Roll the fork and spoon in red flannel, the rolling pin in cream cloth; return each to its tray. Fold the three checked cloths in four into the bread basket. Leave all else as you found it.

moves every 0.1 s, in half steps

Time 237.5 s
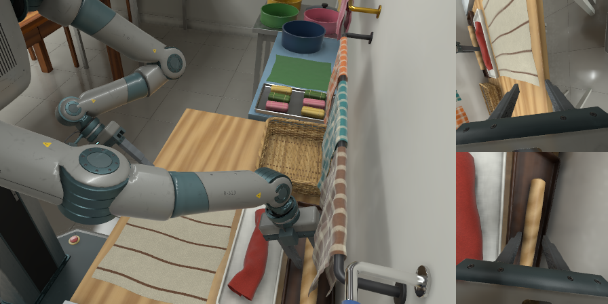C542 R556691363547587488585451478054e449602344 L443690436569570482433572517067e453637509

R496498498
hold
hold
R498500500
R498502498
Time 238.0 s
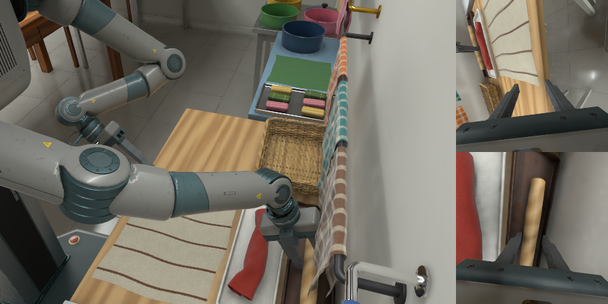C542 R557691362547587488585452478054e449602344 L443690436569570482433572517067e453637509

R500504498
R500504498
hold
R498502500
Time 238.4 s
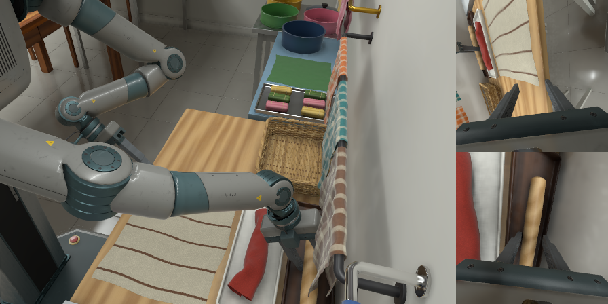C542 R557692362547587488585452478054e449603347 L443690436569570482433572517067e453637509

hold
hold
L498498500
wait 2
R494498499500500500497
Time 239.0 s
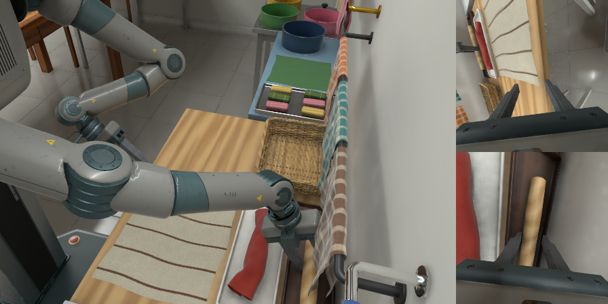C542 R557692362547588488585452478054e449603348 L443690436569570482433572517067e453637509

R492500499500500500488
R490500499
R490498499
hold
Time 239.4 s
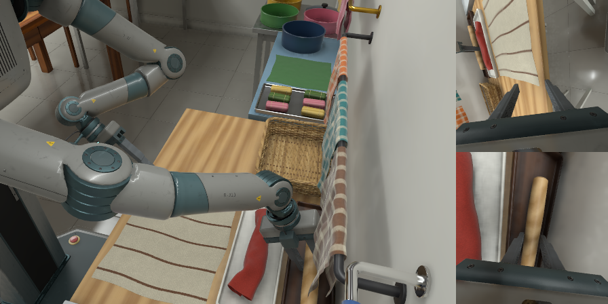C542 R557693362547588488585452478042e449603346 L443690436569570482433572517067e453637509

hold
hold
R496498500500500500477
hold
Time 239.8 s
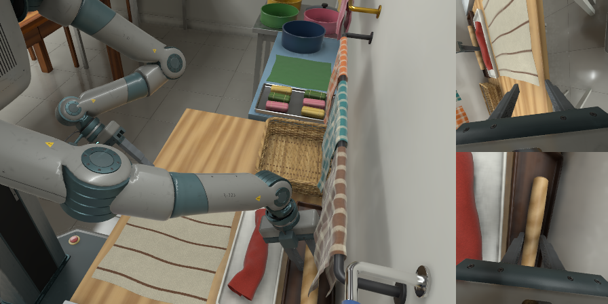C542 R557693362547588488585452478037e449603346 L443690436569570482433572517067e453637509

hold
hold
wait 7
R492490501500500498500
R488482503
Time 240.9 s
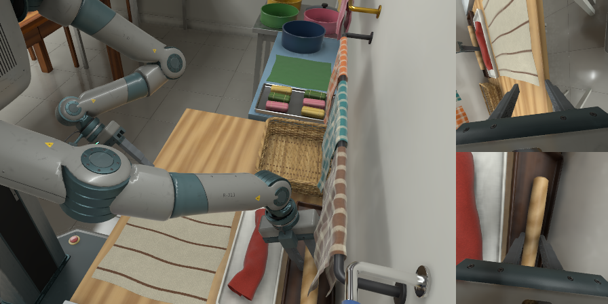C542 R556693363547587488585452478038e449603346 L443690436569570482433572517067e453637509

R482470502498500496500
R476462504
R461456507e497468442
R451456512e495464439
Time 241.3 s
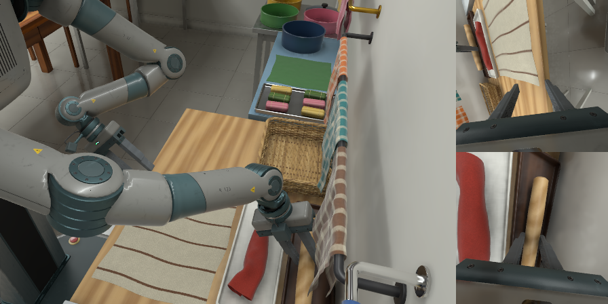C542 R552687364549586487584450478038e448599337 L443690436569570482433572517067e453637509

R438454517e494464437
R428460520502500502500e491468441
R415462524503500506500
R405466528503500510500
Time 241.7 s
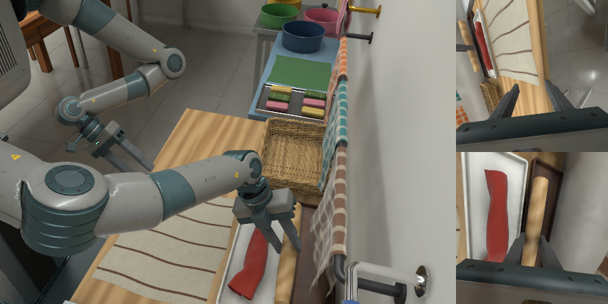C542 R540680367547587488584451478038e447593325 L443690436569570482433572517067e453637509

R399474529503500512500
R395484531503500514500
R395492531505500514500e489490469
R397496531505500514500e490494475
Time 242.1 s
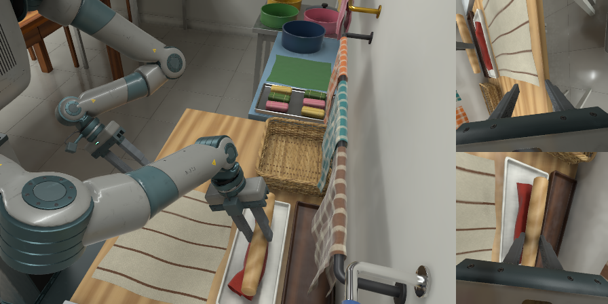C542 R522678373541591490588458477038e444590317 L443690436569570482433572517067e453637509

R397498529505500514500e490496477
R395500531503500514500e492498481
R395500531503500514500
R395500531503500514500
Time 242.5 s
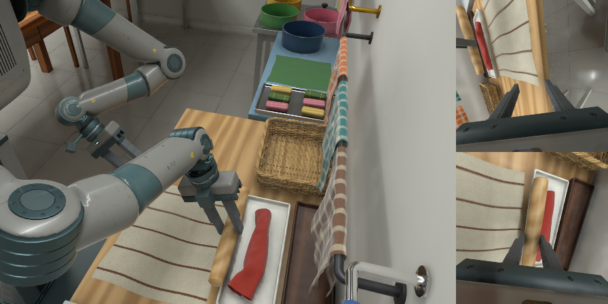C542 R505678378534594491591465476038e442589313 L443690436569570482432572517067e453637509

R395500531505500514500
R395502531505500514500
R393504530505500514500
R391508530503500514500e494512495
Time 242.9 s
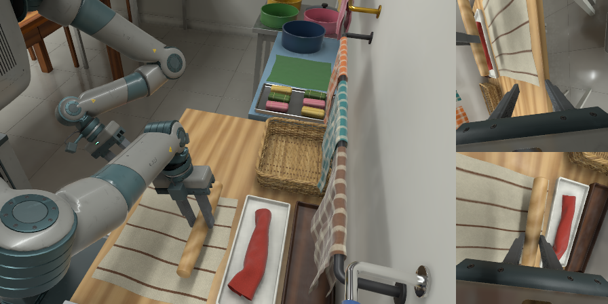C542 R487679383526596494593473475038e441591310 L443690436569570482433572517067e453637509

R387514532503500514500e496514500
R387520532503500514500
R395526531503500514500
R409530524503500512500
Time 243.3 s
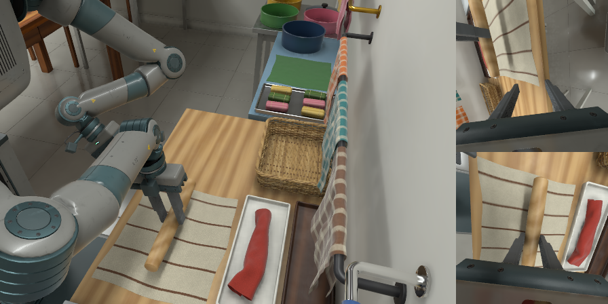C542 R468683388518598495595481475038e440595311 L443690436569570482433572517067e453637509

R430534518503500510500
R449538513
R465540509502498504500
R477538506
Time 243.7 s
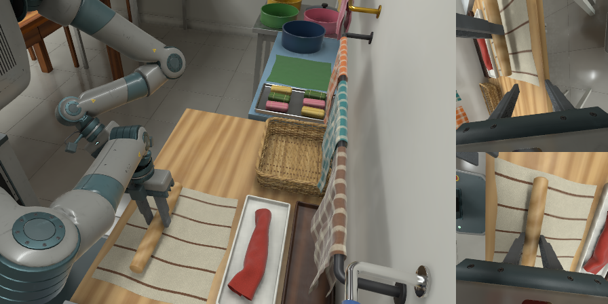C542 R460690390514599497596485475038e438601312 L443690436569570482433572517067e453637509

R488530503
R492520501
R496510500
hold
